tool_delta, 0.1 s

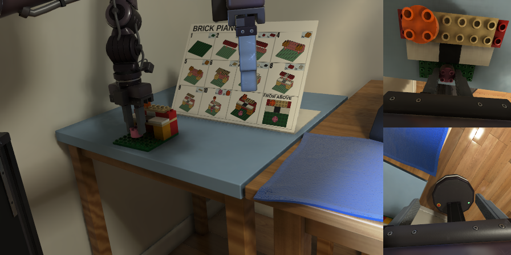R 71 121 534, 0 100 0, -11 0 -99, 110. L -177 325 897, 0 100 0, 82 0 -58, 30. Base. Camera 1129, -3 35 94, 100 9 0

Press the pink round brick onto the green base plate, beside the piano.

R500500500 L500500501500500500471 B500500500
